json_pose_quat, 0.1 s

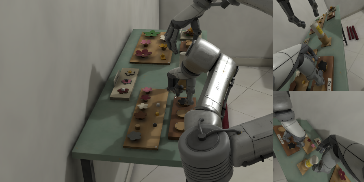R 496 -197 154, 0 0 -100, 92 39 0, 50, tips 13 18 134, 25 84 136, 6 84 135, -11 85 131. L 498 -59 32, 2 2 -100, -55 84 0, 24, tips 15 -22 122, 17 -79 123, 7 -47 80, -11 -43 71. Camera 488 929 645, 14 -85 -51, -99 -13 -5
{"right": {"position": [0.496, -0.197, 0.154], "rotation": [0.002, 0.554, 0.833, 0.001], "gripper": 0.050, "thumb": [0.013, 0.018, 0.134], "index": [0.025, 0.084, 0.136], "middle": [0.006, 0.084, 0.135], "ring": [-0.011, 0.085, 0.131]}, "left": {"position": [0.498, -0.059, 0.032], "rotation": [0.014, -0.284, 0.959, 0.004], "gripper": 0.024, "thumb": [0.015, -0.022, 0.122], "index": [0.017, -0.079, 0.123], "middle": [0.007, -0.047, 0.080], "ring": [-0.011, -0.043, 0.071]}}

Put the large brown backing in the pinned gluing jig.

{"right": {"middle": [0.006, 0.083, 0.135], "ring": [-0.011, 0.084, 0.131]}, "left": {"position": [0.513, -0.049, 0.047], "rotation": [0.001, -0.272, 0.962, -0.001], "gripper": 0.025}}
